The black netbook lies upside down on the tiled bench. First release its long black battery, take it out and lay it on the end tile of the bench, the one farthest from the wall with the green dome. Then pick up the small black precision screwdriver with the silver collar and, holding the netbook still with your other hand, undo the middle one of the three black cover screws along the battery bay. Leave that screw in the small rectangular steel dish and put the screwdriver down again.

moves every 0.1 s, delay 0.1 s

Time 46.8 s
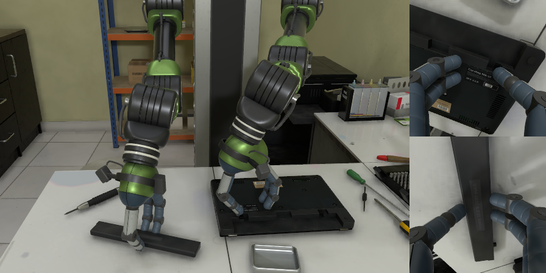C523 R478609383501600504529496596027t500478645i512522646m488522647e477572483 L528602399520598506406520472039t500528645i512472646m488472646e558553484

R501499501
Lt500503501
Lt500504501
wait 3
R502499501
hold
Lt500505501
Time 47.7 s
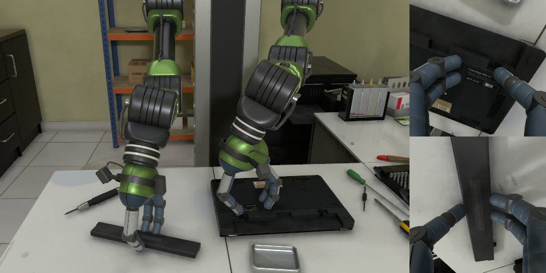C523 R478609383501600503529496596027t500478645i512522646m488522647e477572483 L528602399520598506406520472039t500528645i512472646m488472646e558553484

R501499500 Lt500504501
hold
hold
hold
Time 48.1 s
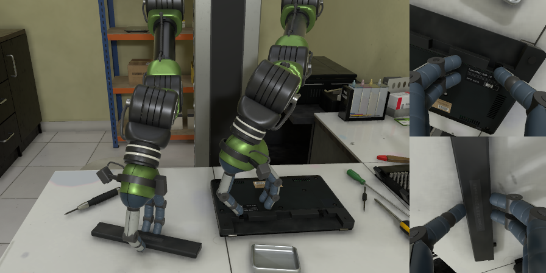C523 R479609383501600503529496596027t500478645i512522646m488523647e477572482 L528602399520598506406520472040t500529645i512472646m488472646e558552484

Rt500509497i500493498m500491497 L502502502
Rt500499500i500499500m500499500 L504502502
Rt500498500i500501500m500501500 L507502503
Rt500497500i500503500m500503500 L509502503
R500498501t500497500i500504500m500504500 L511503503
R500495501t500494500i500506500m500506500 L512503503
